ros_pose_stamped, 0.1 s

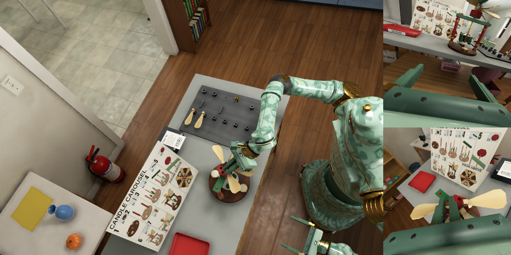R 660 69 242, 72 31 -62, 37 -93 -4, 10. L 432 289 17, 87 -47 -17, -47 -88 4, 110. Base. Camera 598 398 1263, 18 -46 -87, -98 1 -20
right_pose: {position: {x: 0.6602, y: 0.0690, z: 0.2424}, orientation: {x: -0.887, y: -0.159, z: -0.422, w: 0.099}}
right_gripper: {position: 0.0099}
left_pose: {position: {x: 0.4322, y: 0.2888, z: 0.0169}, orientation: {x: 0.743, y: -0.176, z: 0.622, w: 0.171}}
left_gripper: {position: 0.1100}
base: {forward: 0.0000, left: 0.0000, turn_left: 0.000}

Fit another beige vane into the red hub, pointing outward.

right_pose: {position: {x: 0.6584, y: 0.0672, z: 0.2425}, orientation: {x: -0.872, y: -0.225, z: -0.414, w: 0.132}}
right_gripper: {position: 0.0000}
left_pose: {position: {x: 0.4322, y: 0.2887, z: 0.0169}, orientation: {x: 0.743, y: -0.176, z: 0.622, w: 0.171}}
base: {forward: 0.0000, left: -0.0001, turn_left: 0.000}
